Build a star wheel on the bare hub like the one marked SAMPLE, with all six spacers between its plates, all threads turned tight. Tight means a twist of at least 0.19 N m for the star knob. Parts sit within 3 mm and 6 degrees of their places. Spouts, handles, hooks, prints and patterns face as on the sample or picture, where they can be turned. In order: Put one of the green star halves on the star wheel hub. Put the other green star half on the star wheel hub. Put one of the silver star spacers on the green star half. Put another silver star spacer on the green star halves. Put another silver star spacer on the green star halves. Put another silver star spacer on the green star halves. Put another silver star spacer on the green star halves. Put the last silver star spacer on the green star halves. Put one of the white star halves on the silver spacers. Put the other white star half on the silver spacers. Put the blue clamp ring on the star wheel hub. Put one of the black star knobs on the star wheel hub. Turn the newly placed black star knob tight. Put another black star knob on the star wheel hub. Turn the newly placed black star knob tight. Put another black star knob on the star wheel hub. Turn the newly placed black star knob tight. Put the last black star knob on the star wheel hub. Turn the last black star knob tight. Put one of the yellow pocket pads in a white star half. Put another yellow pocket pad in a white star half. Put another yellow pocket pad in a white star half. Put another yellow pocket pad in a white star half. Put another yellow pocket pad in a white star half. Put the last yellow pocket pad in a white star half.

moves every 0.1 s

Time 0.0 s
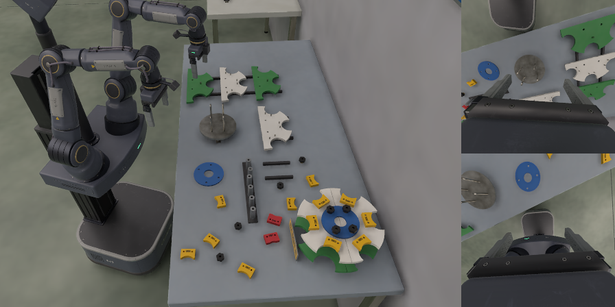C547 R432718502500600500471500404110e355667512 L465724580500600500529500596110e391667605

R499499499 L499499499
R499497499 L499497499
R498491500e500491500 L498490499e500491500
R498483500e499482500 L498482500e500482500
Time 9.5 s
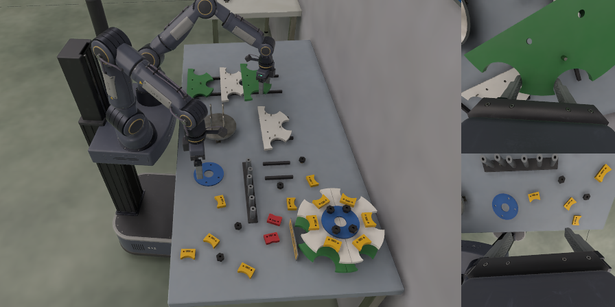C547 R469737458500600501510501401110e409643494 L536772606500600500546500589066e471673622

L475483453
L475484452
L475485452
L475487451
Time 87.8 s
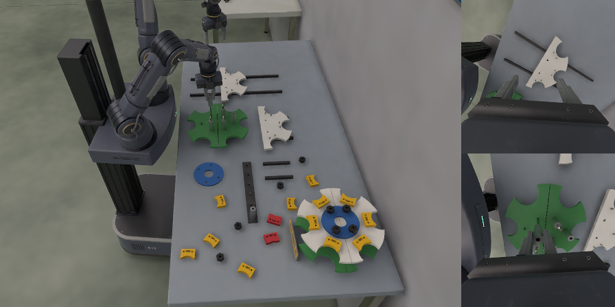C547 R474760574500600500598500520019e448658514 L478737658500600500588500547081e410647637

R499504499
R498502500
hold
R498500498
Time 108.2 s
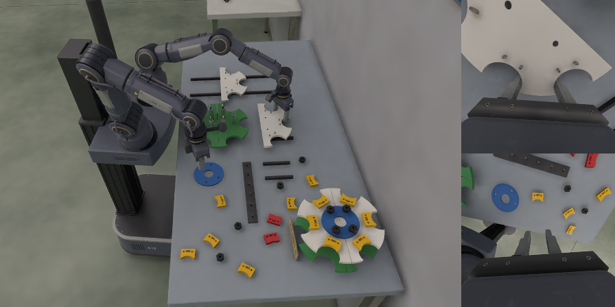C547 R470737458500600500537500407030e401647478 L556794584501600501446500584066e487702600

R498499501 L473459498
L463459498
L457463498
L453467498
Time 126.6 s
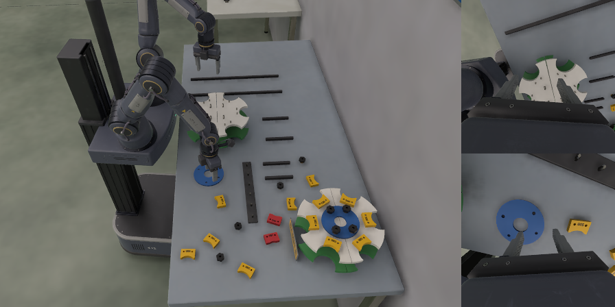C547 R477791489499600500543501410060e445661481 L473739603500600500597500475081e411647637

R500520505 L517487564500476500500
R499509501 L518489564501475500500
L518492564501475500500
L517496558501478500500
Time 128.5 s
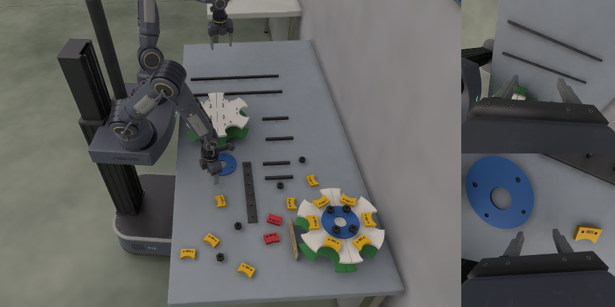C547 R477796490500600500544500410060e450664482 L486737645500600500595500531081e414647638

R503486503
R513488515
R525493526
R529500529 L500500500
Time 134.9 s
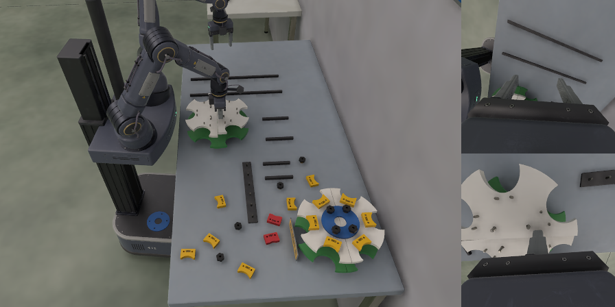C547 R486766550500600500505500400000e442654512 L486737645500600500595500531081e414648638

R499505499
R499505499
R499505499
R499505499
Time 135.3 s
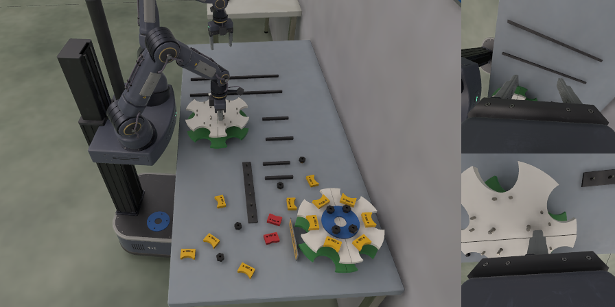C547 R486769550500600500505500400000e443655513 L486737645500600500595500531081e414647638

R498505499
R498505499
R499505499
R499504499
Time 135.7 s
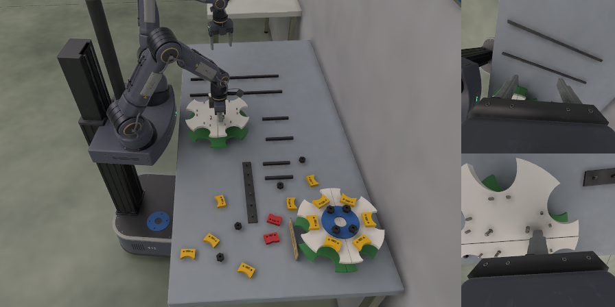C547 R485771550500600500505500400000e444656514 L486737645500600500595500531081e414647638

R499502499
hold
hold
R499491499 L499491500
R499480498 L499481500
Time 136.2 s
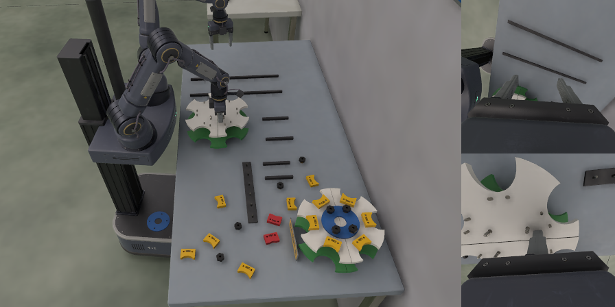C547 R485770550500600500505500400000e444655514 L486736645500600500595500531081e414647638

R498465495500501500500 L499472501
R498455488500501500540 L499466501
R497457473500502500540 L499463502
R494466458500504500540 L499463502
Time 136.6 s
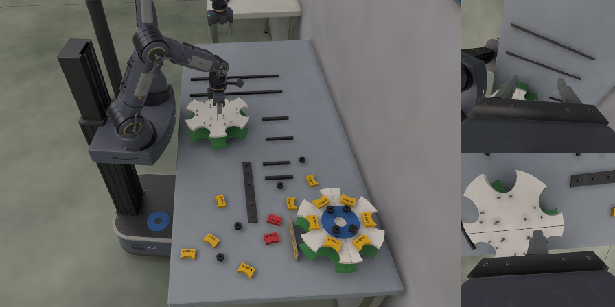C547 R485753544500600500503500400000e433649505 L486722646500600500595500531081e410647637

R491479448500505500540 L499463501
R490490444500505500540 L499465501
R489496441500506500536 L499470502
R487499442499507501500 L499478501
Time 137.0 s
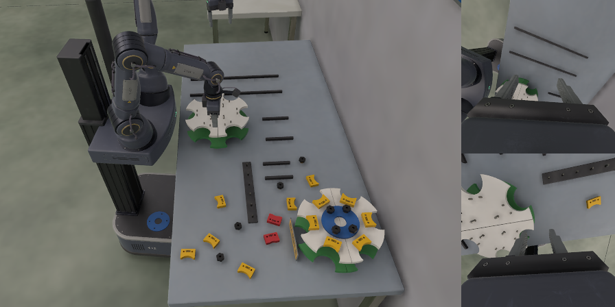C547 R481747520501600501495501400052e421646491 L486707647500600500595500531081e408647637

R485501443499507501500 L499489500
R484501442500507500500 L499497500
R482501443500507500500
R480502445499507500500
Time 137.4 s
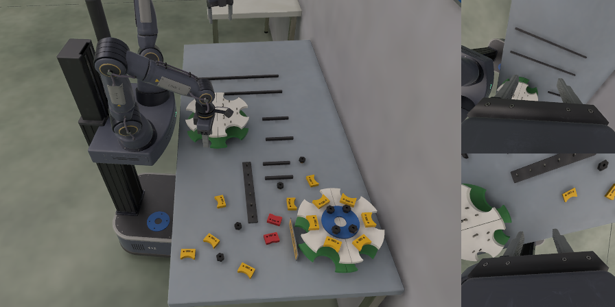C547 R474748495500600501485501401059e409646483 L486705647500600500595500531081e408647637

R478502445499507500500
R477501446499508500500 L499499500
R475501446499508500500
R473502448500507500500
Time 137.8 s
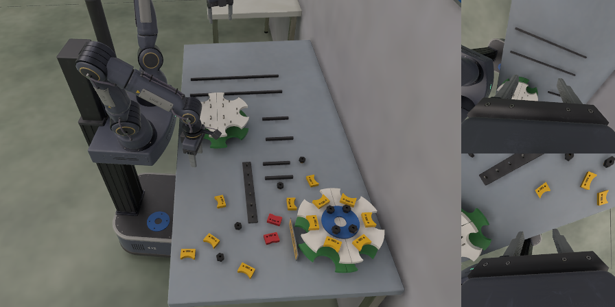C547 R464749472500600500473500404059e399646479 L486705647500600500595500531081e409647637

R470501448500508500500
R468500451499508500500
R465501452499508500500
R463501455499508500500
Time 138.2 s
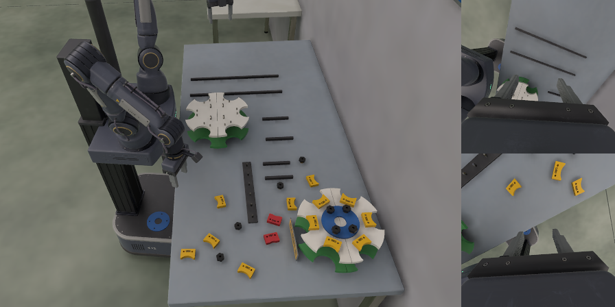C547 R450750450501600501462501407059e392647479 L486705647500600500595500531081e409647637

R460500458499508501500
R457500460500507501500
R454500464500507500500
R451500467499508500500
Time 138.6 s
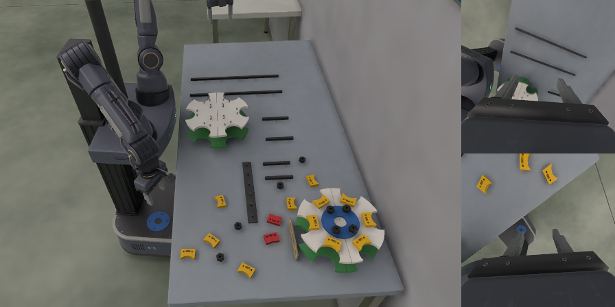C547 R431750432500600501452501412059e389647481 L486705647500600500595500531081e409647637

R451500473499507500500
R452499478499506500500
R462499486500505501500
R475500492500503501500
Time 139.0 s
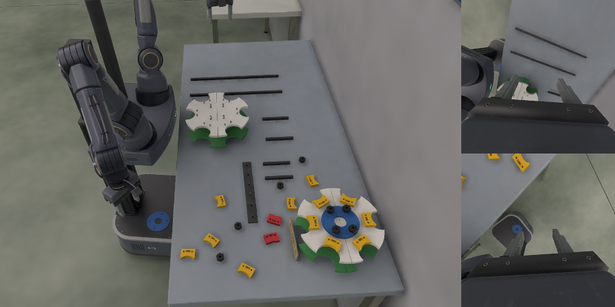C547 R411750423500600500444500417059e387646482 L486705647500600500595500531081e409647637

R488500496
R495500499
hold
hold
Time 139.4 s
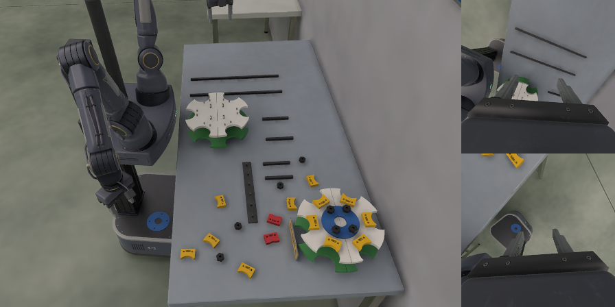C547 R408750422500600500443500418059e387646482 L486705647500600500595500531081e409647637

hold
hold
hold
L500500501
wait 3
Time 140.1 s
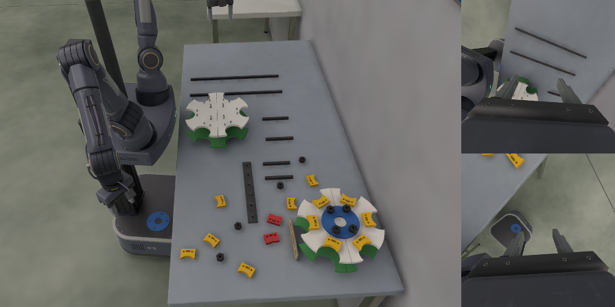C547 R408750422500600500443500418059e387646482 L486705648500600500595500531081e409647637

B496500500
B485500500
B470500500
B456500499
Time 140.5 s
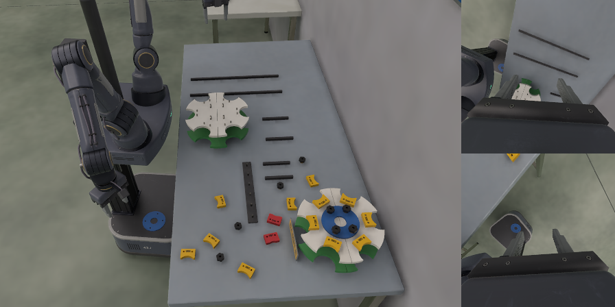C547 R400750423500600500443500418059e381646483 L478705648499600500595500531081e402647637

B447500499
B445500500
B449500500
B459500500
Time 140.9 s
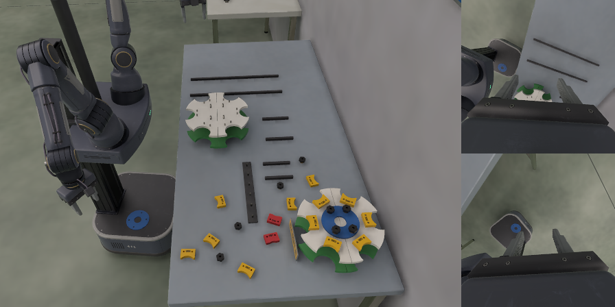C547 R376750425500600500443500418059e358646485 L454704650500600500595500531081e379647639

B472500500
B488500500
hold
hold
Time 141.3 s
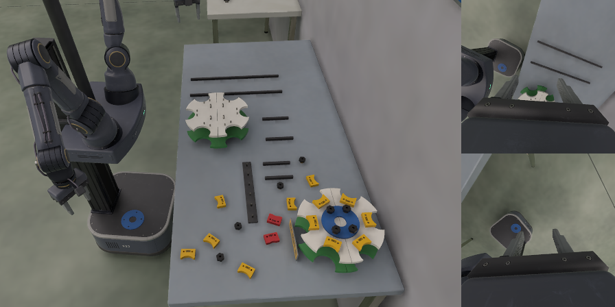C547 R371750425500600500443500418059e350646485 L450705650500600500595500531081e372647640

hold
hold
hold
hold
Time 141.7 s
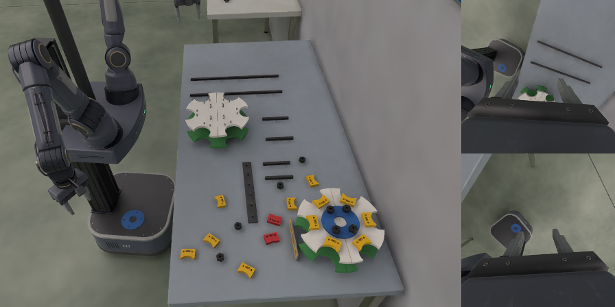C547 R371750425500600500443500418059e350646485 L449705651500600500595500531081e372647640

hold
hold
R499502500 L499502500
R499506500e500506500 L499506500e500506500
R500511500e498512501 L499510501e500512500
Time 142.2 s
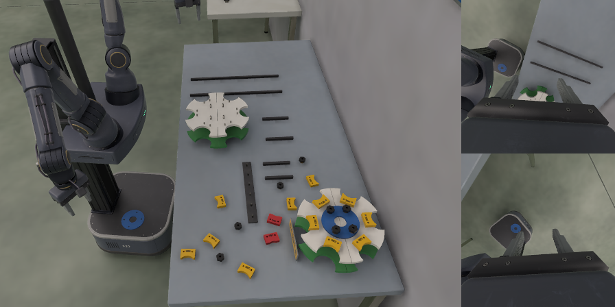C547 R371752425500600500443500418059e351647485 L449707650500600500595500531081e372647640

R500515501e498517501 L499515501e500517500
R499518500e500519500 L500519500e500519500
R499522500e503520499 L500523500e500520500
R500525500e506520498 L499525500e500520500
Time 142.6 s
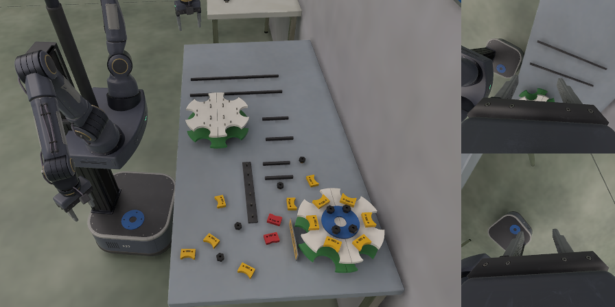C547 R371761425500600500443500418059e351655485 L450716651500600500595500531081e372656640

R499522500e503520499 L499521500e500520500
R499521500e500520500 L499520501e500520500
R499519500e498521501 L499519501e500521500
R500520500e500520500 L500520500e500520500
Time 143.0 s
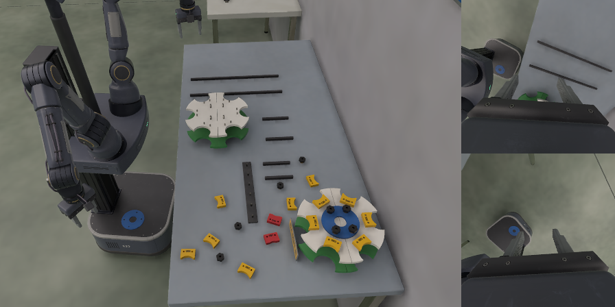C547 R371771425500600500443500418059e352664485 L449725651500600500595500531081e372665640

R499520500e500520500 L500520500e500520500
R500519501e499520501 L499519500e500520500
R499519500e500520501 L499519500e500520500
R499519500e500520500 L499519500e500520500
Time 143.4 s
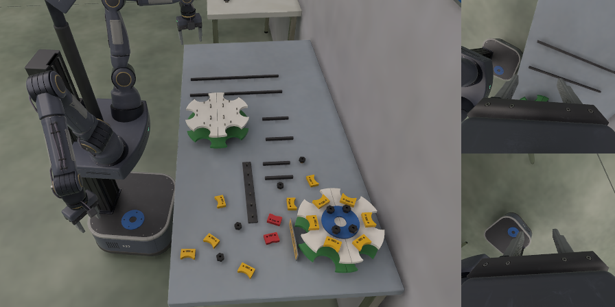C547 R371780425500600500443500418059e352673484 L449734651500600500595500531081e372673640

R500520500e500520500 L499521500e500520500
R500519500e500520500 L500520500e500520500
R499519501e499520501 L500519501e500520500
R499519500e499520500 L499519501e500520500
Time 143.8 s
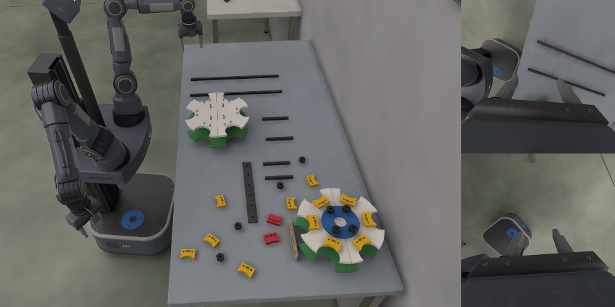C547 R371789425500600500443500418059e352682485 L450743651500600500595500531081e372682640

R499519500e499520500 L499518500e500520500
R500519500e499520500 L499518500e500520500
R500521501e501521500 L500521500e500521500
R500520501e500521500 L500521500e500521500
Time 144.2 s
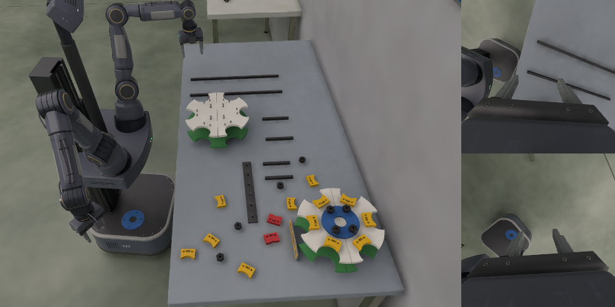C547 R371798425500600500443500418059e352691485 L450752650500600500595500531081e372691640

R499520500e500520500 L499520500e500520500
R499519500e500520500 L499519501e500520500
R499519500e500520500 L499519500e500520500
R500519500e499520500 L499520500e500520500
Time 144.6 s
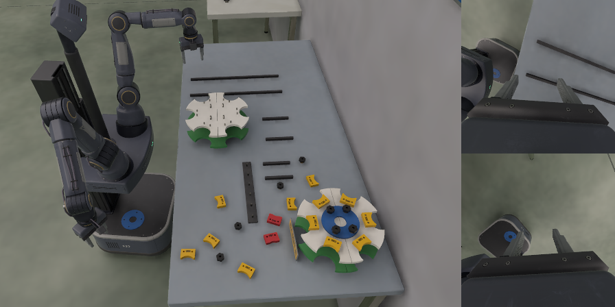C547 R371806425500600500443500418059e352700485 L449761650500600500595500531081e372700640

R500518500e498520500 L499518500e500520500
R499515500e495520502 L500515501e500520500
R499511500e494517503 L500511501e500518500
R499506501e497510502 L499506500e500510500
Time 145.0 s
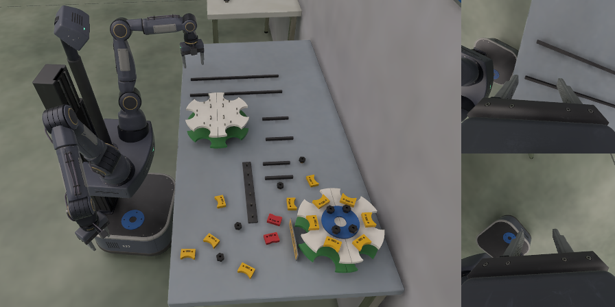C547 R371812425500600500443500418059e350708485 L450767651500600500595500531081e372709640

Re500502500 L499502500
hold
hold
R500500500
R500500500
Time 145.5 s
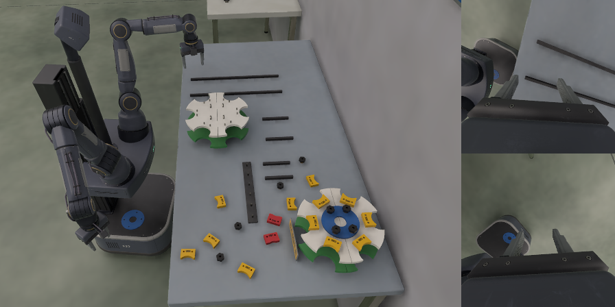C547 R371812425500600500443500418059e350709485 L449767651500600500595500531081e372709640

R500504500
R499512499500498500500
R499524498500496500500
R498537499500494500500
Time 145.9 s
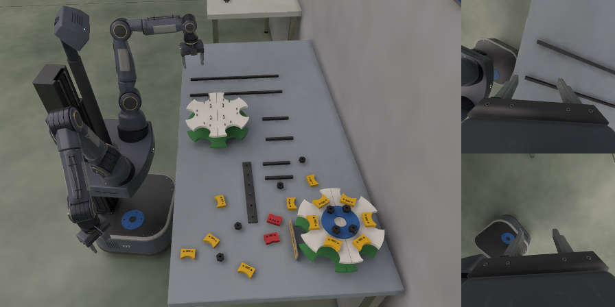C547 R371818425500600500445500416059e357709483 L449767651500600500595500531081e372709640

R496547499500493500500
R494553500499491500500
R494555502499490500500
R493555505500490500500
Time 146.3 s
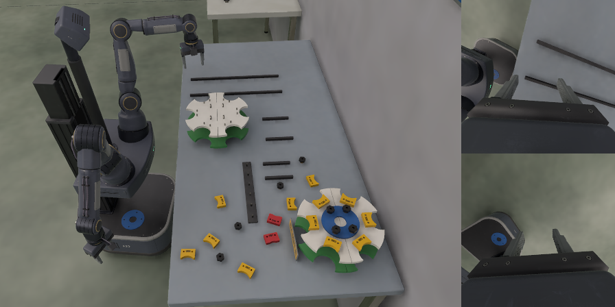C547 R369841425500600500456500410059e379718468 L450767651500600500595500531081e372709640

R493555507500489499500
R494553509500488499500
R494552512500487500500
R494553516499486500500
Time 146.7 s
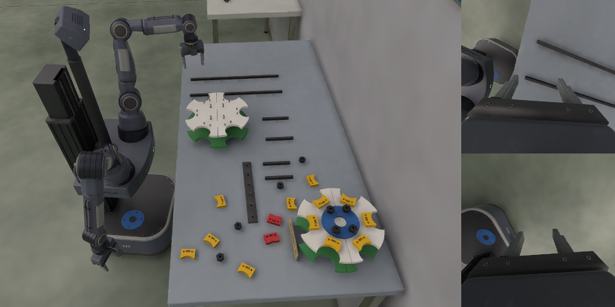C547 R367865429500600501473501404059e379733450 L449767651500600500595500531081e372709640

R493551518499486500500
R493550522500486500500
R494549525500485499500
R495545528500485499500
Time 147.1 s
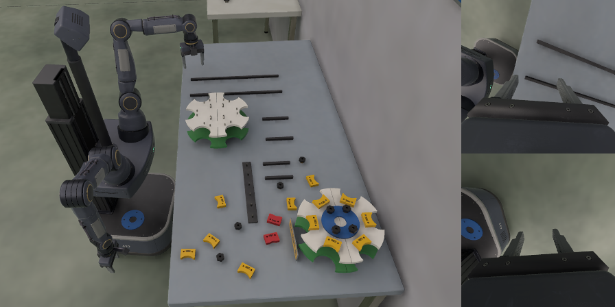C547 R364888438500600501495501400059e362751435 L449767650500600500595500531081e372709640

R495544532500485500500
R495541535499485500500e465555486
R495538539499485499500
R496534542500486499500
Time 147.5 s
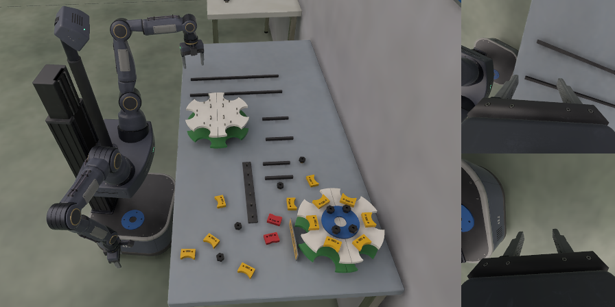C547 R362907454500600500518500402059e347775429 L449767650500600500595500531081e372709640

R496533545500486500500e485556498 Le501500500
R496530548500486500500e488558503
R496526549500487500500e493554505
R496524552500488500500e497556509
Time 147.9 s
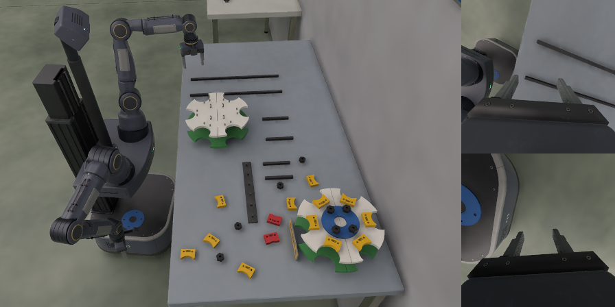C547 R360920474500600500538500408059e342800429 L449767651500600500595500531081e372709640

R497521552500489500500e500555513
R498518552500489500500e502554517
R499516554500489500500e505555521
R499514554500490500500e507553524
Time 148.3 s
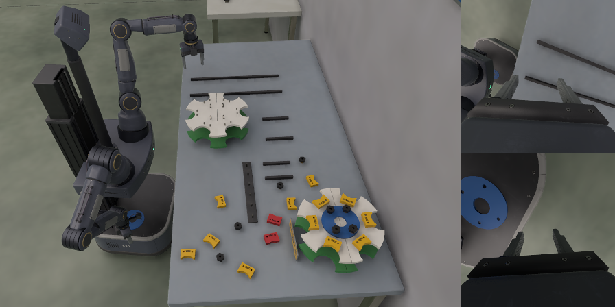C547 R360928498500600500553500415059e343824436 L449767651500600500595500531081e372709640

R499513554500492501500e509551528
R500512551500493501500e509547531
R501510542500495500500e507537528
R501509531500497500500e505526522
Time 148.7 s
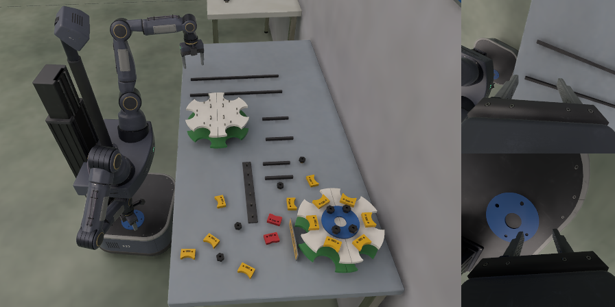C547 R360934519500600500562500422059e346844449 L449767651500600500595500531081e372709640

R501506518
R500503507
hold
hold
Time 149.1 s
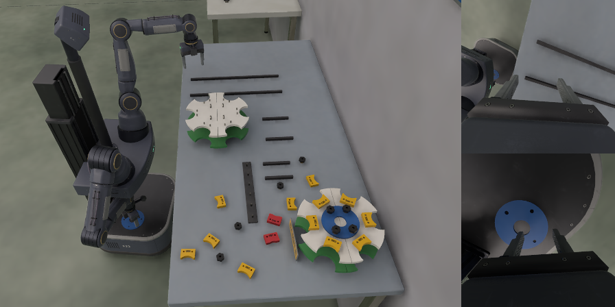C547 R360936524500600500563500422059e347848453 L449767651500600500595500531081e372709640

R501504500501501499500
R502509500501503499500
R502513500
R501514500500501500500e498505506
